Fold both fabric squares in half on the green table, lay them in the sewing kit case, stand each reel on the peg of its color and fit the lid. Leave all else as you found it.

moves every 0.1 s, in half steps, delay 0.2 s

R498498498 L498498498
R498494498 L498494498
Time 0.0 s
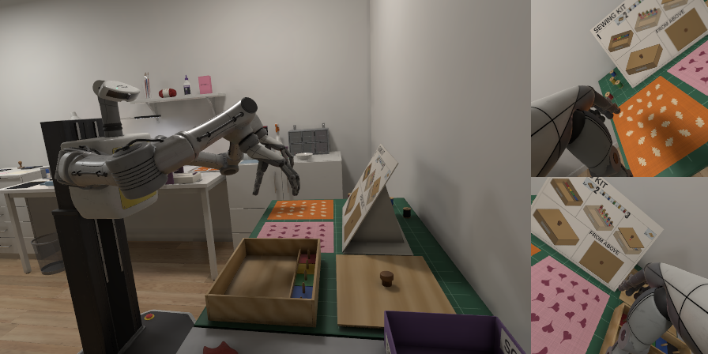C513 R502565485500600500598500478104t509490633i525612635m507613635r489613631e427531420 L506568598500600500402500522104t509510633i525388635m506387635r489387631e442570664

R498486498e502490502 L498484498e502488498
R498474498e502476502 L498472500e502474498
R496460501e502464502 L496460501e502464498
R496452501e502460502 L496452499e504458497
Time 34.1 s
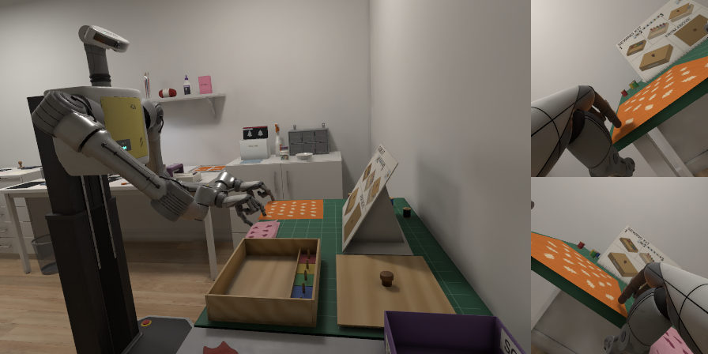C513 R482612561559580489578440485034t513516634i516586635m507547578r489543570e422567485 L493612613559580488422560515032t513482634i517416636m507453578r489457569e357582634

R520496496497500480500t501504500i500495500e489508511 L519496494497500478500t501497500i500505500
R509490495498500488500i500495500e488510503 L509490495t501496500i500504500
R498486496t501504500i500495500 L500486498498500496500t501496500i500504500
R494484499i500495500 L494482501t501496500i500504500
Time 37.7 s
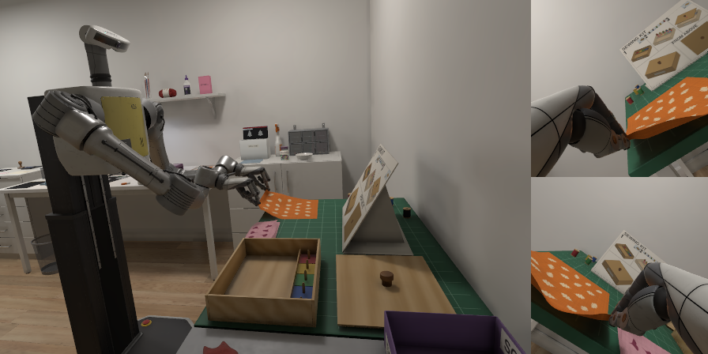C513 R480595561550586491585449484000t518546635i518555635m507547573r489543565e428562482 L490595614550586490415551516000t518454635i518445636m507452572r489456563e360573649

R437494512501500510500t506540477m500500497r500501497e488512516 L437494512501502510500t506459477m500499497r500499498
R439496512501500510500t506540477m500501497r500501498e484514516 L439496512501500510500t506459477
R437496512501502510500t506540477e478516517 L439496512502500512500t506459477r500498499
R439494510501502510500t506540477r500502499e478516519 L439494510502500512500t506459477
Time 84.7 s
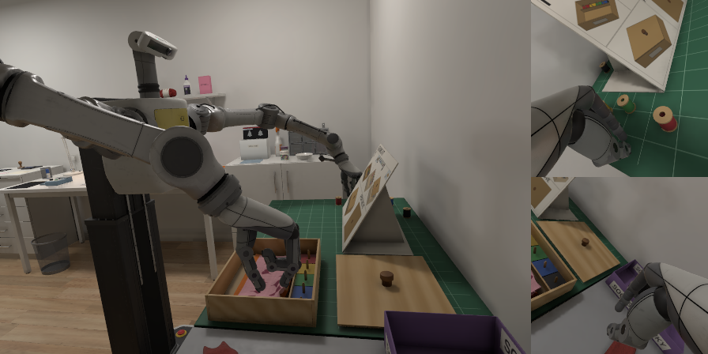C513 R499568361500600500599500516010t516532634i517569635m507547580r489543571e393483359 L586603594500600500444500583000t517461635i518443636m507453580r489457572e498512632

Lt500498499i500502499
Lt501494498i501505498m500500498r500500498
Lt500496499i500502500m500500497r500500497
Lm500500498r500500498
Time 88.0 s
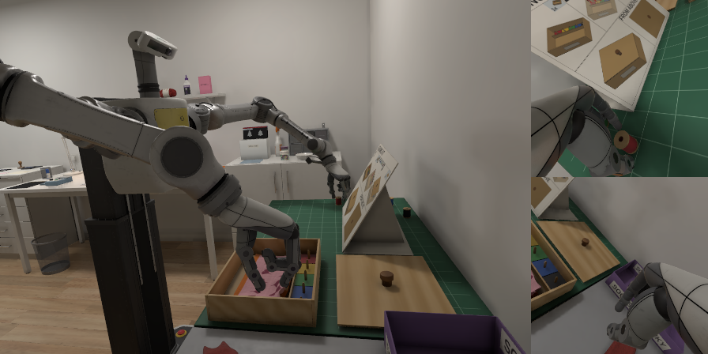C513 R499568361500600500599500516010t516532634i517569635m507547580r489543571e393483359 L570603585500600500444500583027t514479634i516420635m507453580r489457571e492504638

Lt501495500i500505500
Lt501496500i500505500
Lt501496500i500505500
Lt501495500i500505500
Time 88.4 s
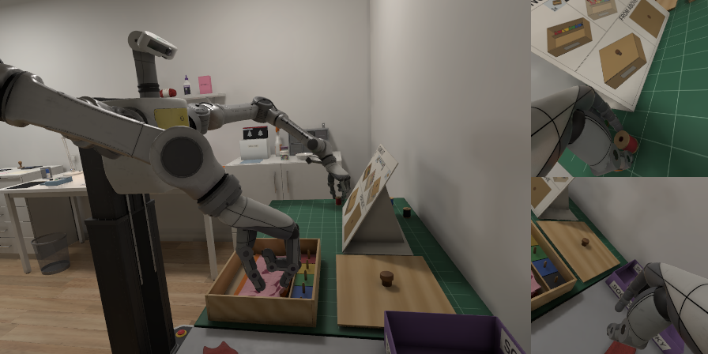C513 R499568361500600500599500516010t516532634i517569635m507547580r489543571e393483359 L570603585500600500444500583017t515472634i517426636m507453580r489457571e492504638

Li500506500
Lt500498499i500504499
Lt500493497i501508497m500500498r500500498
Lt501486496i502513496m500500496r500500497
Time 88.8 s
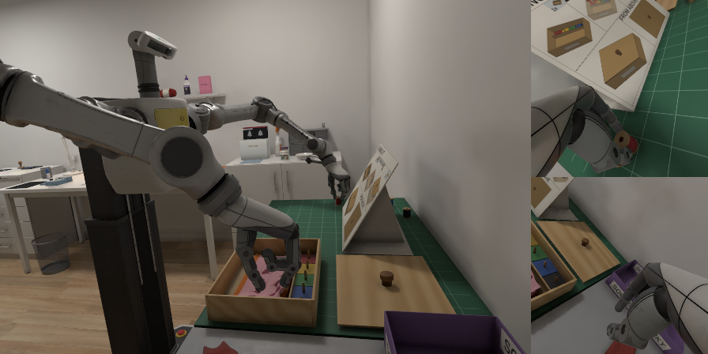C513 R499568361500600500599500516010t516532634i517569635m507547580r489543571e393483359 L570603585500600500444500583012t515470635i516430636m507453580r489457571e492504638

Lt501485496i502513496r500500497
Lt501486496m500500497r500500497
Lt501486496i502513496m500500497r500500497
Lt501486497m500500497r500500497
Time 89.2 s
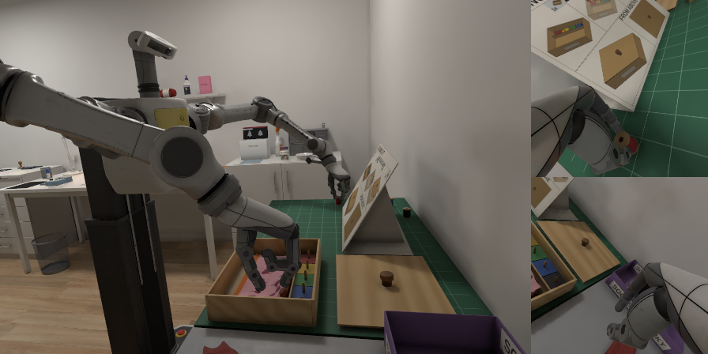C513 R499568361500600500599500516010t516532634i517569635m507547580r489543571e393483359 L570603585500600500444500583011t515469634i517431635m507453576r489457568e492504638

Lt501487497m500500497r500499497
Lt501487497m500500497r500499497
L498482500t501486496m500500497r500499497e504492498
L498458500t501486496m500500497e498476500
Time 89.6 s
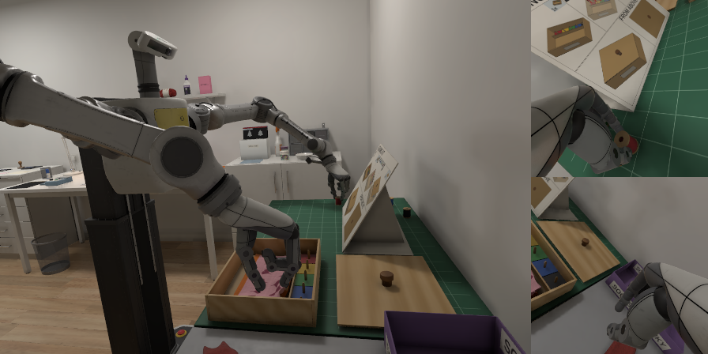C513 R499568361500600500599500516010t516532634i517569635m507547580r489543571e393483359 L570603585500600500444500583011t515469634i517431635m507453573r489456564e492504638

L495438493t501486496m500500497r500499498e492464503
L490432481t501487496m500499498
L483442460t501487496r500498499
L474460437500502500500t501487496m500499499
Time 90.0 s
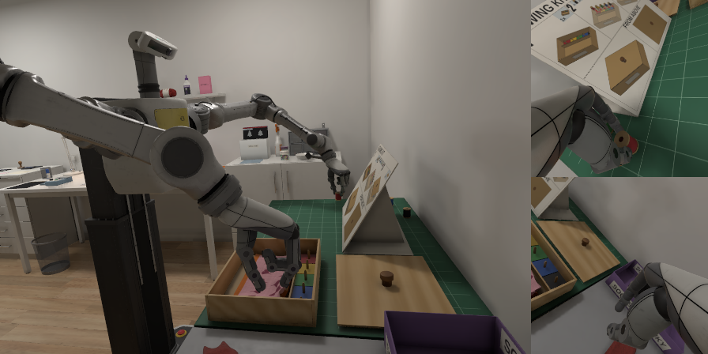C513 R499568361500600500599500516010t516532634i517569635m507547580r489543571e393483359 L570594584500600500444500583011t515468634i517431635m507452569r489455561e489497639

L467476415t501487497
L461488402t501487497
L459494396498502500500t501487497
L459496396t501486496
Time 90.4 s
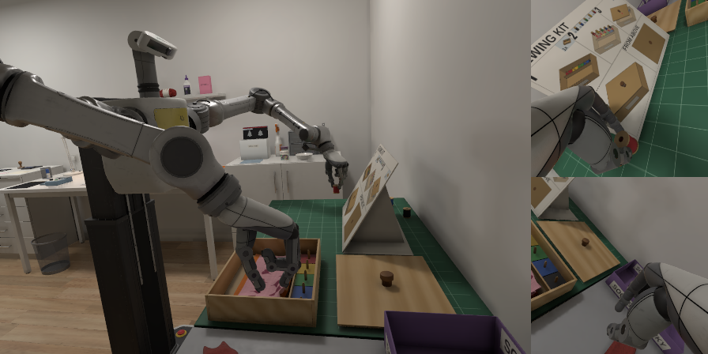C513 R499568361500600500599500516010t516532634i517569635m507547580r489543571e393483359 L564587569500600501444500583011t515469634i517431635m507451568r489453560e491493637

L459496398t501486496e531522474
L459494396t501486496e536528467
L459494396498502500500t501487496e538538465
L459494398t501487496e539542461
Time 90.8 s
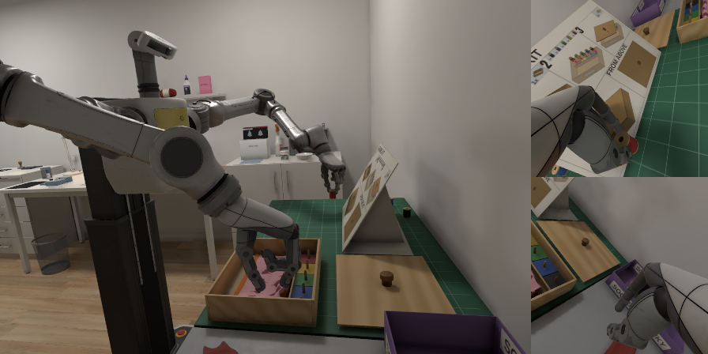C513 R499569361500600500599500516010t516532634i517569635m507547580r489543571e393483359 L556586547500600500445500584011t515468634i517431635m507451568r489453560e497497632

L459496400t501487497e542538452
L459496398t501487497
L459496396500502500500t501487497
L459496398t501486496
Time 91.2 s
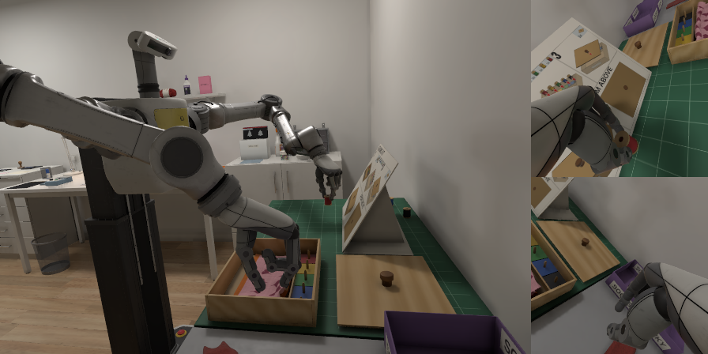C513 R499568361500600500599500516010t516532634i517569635m507547580r489543571e393483359 L547585524500600500446500584011t515469634i517431635m507451568r489453560e506505623

L459494398498502498500t501486496
L459494398498502498500t501486496e542526418
L459494398t501487496
L459494398500502500500t501487496
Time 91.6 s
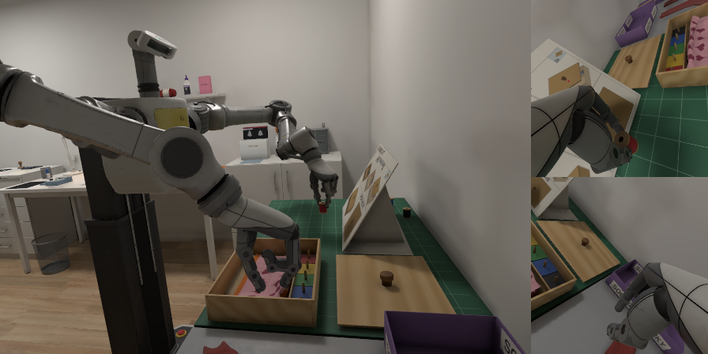C513 R499569361500600500599500516010t516532634i517569635m507547580r489543571e393483359 L539584502500600500447500585011t515468634i517431635m507451568r489453560e516512607

L459494398t501487497
L459494398t501487497
L462494404t501487497e520514401
L465494414498502498500t501486496e513510412
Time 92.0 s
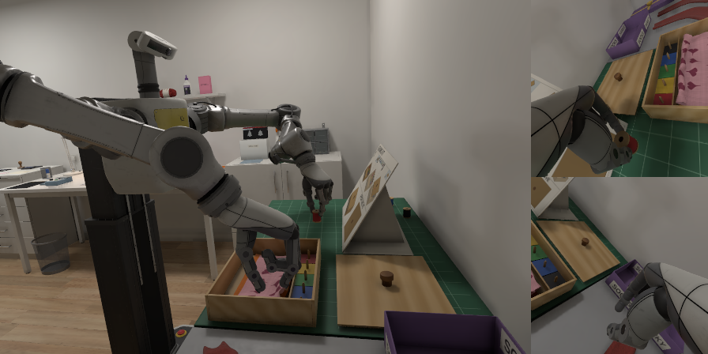C513 R499569361500600500599500516010t516532634i517569635m507547580r489543571e393483359 L531583479500600501448499585011t515469634i517431635m507451568r489453560e522517586

L469502427t501486496e507514425
L475510445t501486496
L483520458t500487496
L486528468t500487496
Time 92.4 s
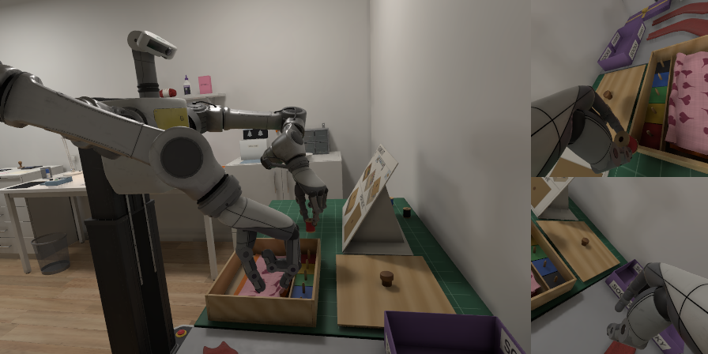C513 R499568361500600500599500516010t516532634i517569635m507547580r489543571e393482359 L524584461500600500448500586011t515468634i517431635m507451568r489453560e524519570

L489522479t500487497
Lt500487497
Lt500487497
L499498504t500486496
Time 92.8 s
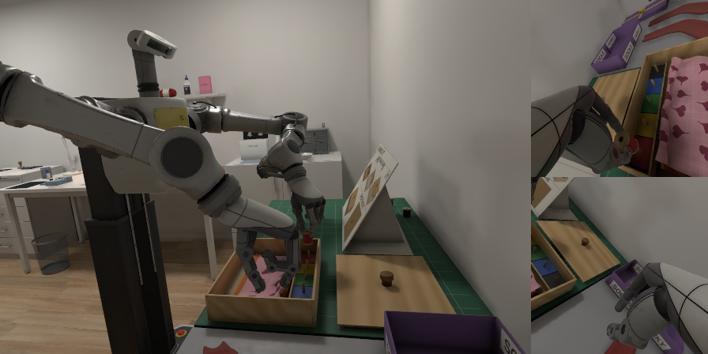C513 R499569361500600500599500516010t516532634i517569635m507547580r489543571e393482359 L522588455500600500448500586011t515469634i517431635m507451568r489453560e524524564

Lt500486496
Lt500486496
L498502502t500487496
L500510502t500487496
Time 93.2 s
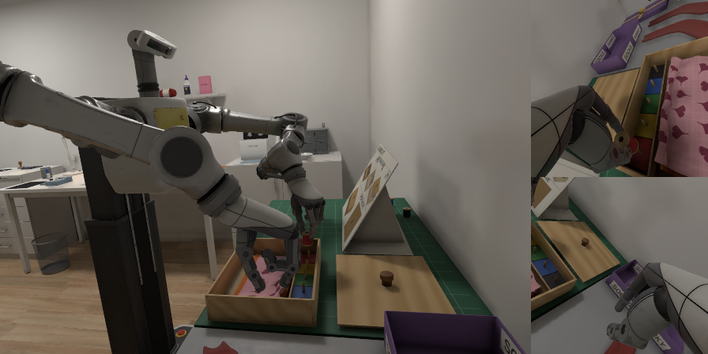C513 R499568361500600500599500516010t516532634i517569635m507547580r489543571e393482359 L522588455500600500448500586011t515469634i517431635m507451568r489453560e524524565

L502518502t500487496
L500522502t500487497
L500524502500500500500t500487497
L498524502t500487497
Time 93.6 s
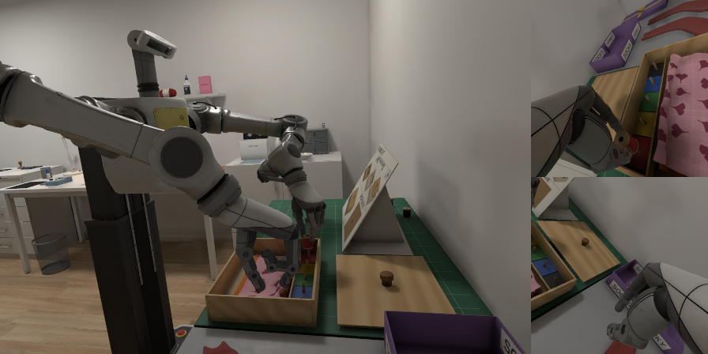C513 R499568361500600500599500516010t516532634i517569635m507547580r489543571e393482359 L522592455500600500448500586011t515469634i517431635m507451568r489453560e523527564

L498524502t500486496
L498522502t500486496
L498520502t500486496
L498512502t500487496
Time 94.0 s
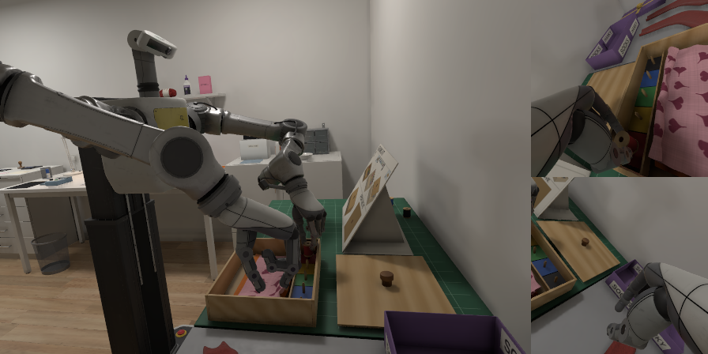C513 R499568361500600500599500516010t516532634i517569635m507547580r489543571e393482359 L522598455500600500448500586011t515469634i517431635m507451568r489453560e522531564

Lt500487496
Lt500487496
Lt500487497
Lt500491498i501510498
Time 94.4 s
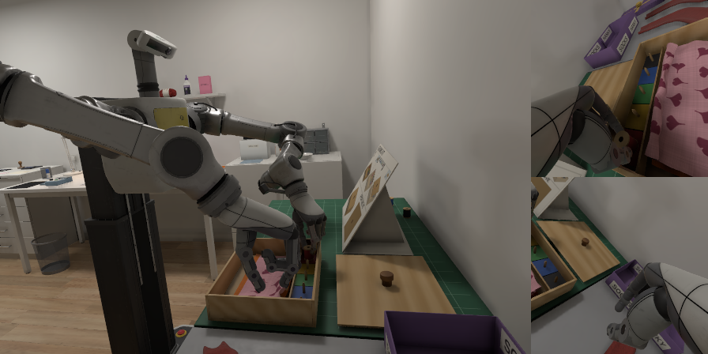C513 R499568361500600500599500516010t516532634i517569635m507547580r489543571e393482359 L522599455500600500449500586011t515469634i517431635m507451568r489453560e522532564

Lt500497499i500503499
L498498502t500500499i500499500
Lt500501500
Li500499500
Lt500501500i500499500
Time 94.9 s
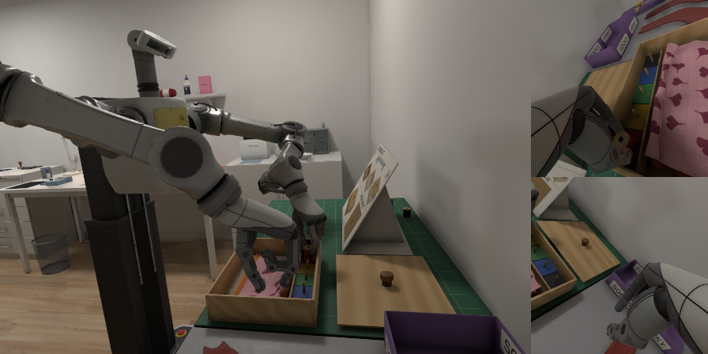C513 R499568361500600500599500516010t516532634i517569635m507547580r489543571e393482359 L522599455500600500449500586013t515470634i517430636m507451567r489453560e522532564

Lt500501500i500499500
Li500499500e503490494
L496496502
L496494502i500499499
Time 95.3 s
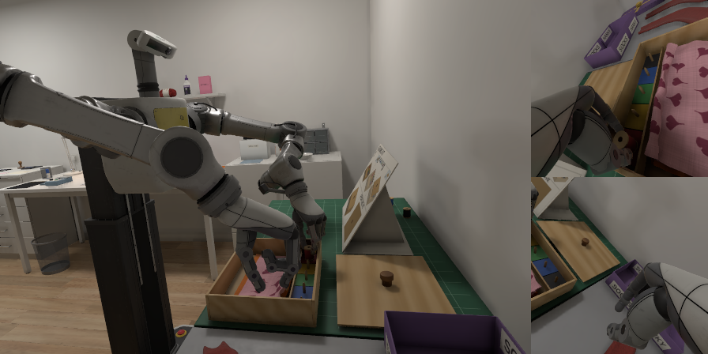C513 R499568361500600500599500516010t516532634i517569635m507547580r489543571e393482359 L522599455500600500448500586015t515471634i517429636m507451567r489453560e522532564

L496492502t500501500i500499499
L496490502i500499500
L496484502m500501504r500501503
L496474502t500501500i500499500m500502507r500503506
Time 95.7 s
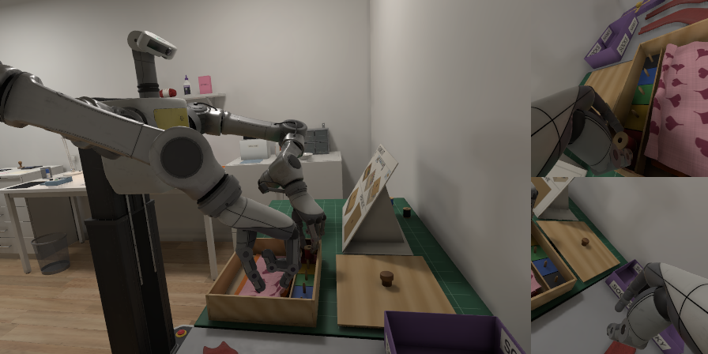C513 R499568361500600500599500516010t516532634i517569635m507547580r489543571e393483359 L522598455500600500448500586016t515472634i517428635m507451567r489453560e522530564

L497466504i500499500m500502508r500503507
L501456510m499500507r500502507
L510452519t499503500i499497500m499500505
L517460542500498500500t499507500i500494500r500500503
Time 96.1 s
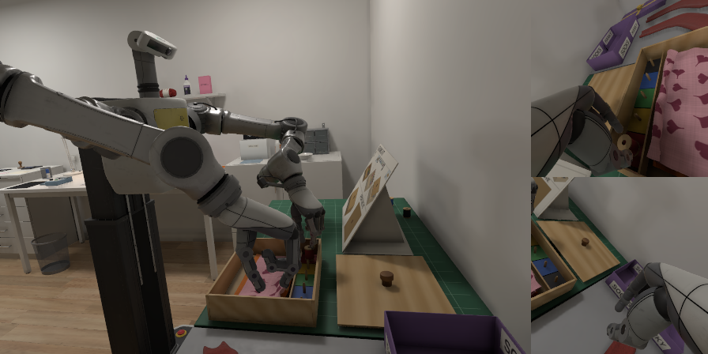C513 R499569361500600500599500516010t516532634i517569635m507547580r489543571e393483359 L521593455500600500449500586016t515472634i517426635m507454575r489456567e523526565

L524474565500496500500m500500502
L529488589500496500500i500496500e496476579
L535496600500494500500
L536498606500494502500
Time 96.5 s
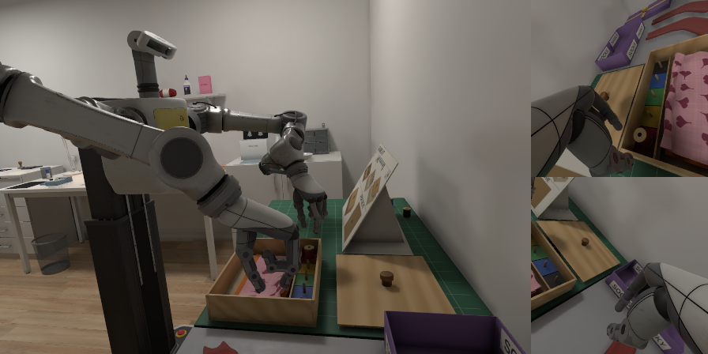C513 R499569361500600500599500516010t516532634i517569635m507547580r489543571e393483359 L526586465500600499447501585026t514478634i517420635m507453579r489456571e523520578

L534500609502494502500
L536500608502494500500
L536500606500494500500e467478591
L536500606500494500500e465470585
